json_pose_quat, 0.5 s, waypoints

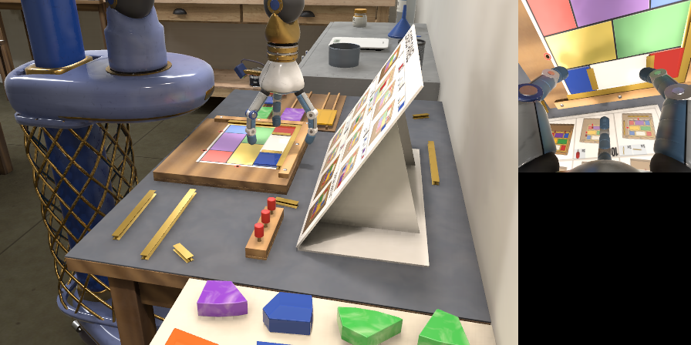R 454 -168 61, -3 -2 -100, 66 75 -4, 113, tips 0 -66 146, 55 32 146, -56 32 147. Base. Camera 665 -1079 435, -24 86 -45, 97 26 -2
{"arm": {"position": [0.454, -0.168, 0.061], "rotation": [0.010, -0.351, -0.936, 0.015], "gripper": 0.113, "thumb": [0.000, -0.066, 0.146], "index": [0.055, 0.032, 0.146], "middle": [-0.056, 0.032, 0.147]}, "base": [0.000, 0.000, 0.000]}

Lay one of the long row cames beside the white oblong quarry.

{"arm": {"position": [0.519, -0.041, 0.061], "rotation": [0.006, -0.307, -0.952, 0.009], "gripper": 0.076, "thumb": [0.000, -0.052, 0.146], "index": [0.035, 0.020, 0.141], "middle": [-0.037, 0.021, 0.145]}}
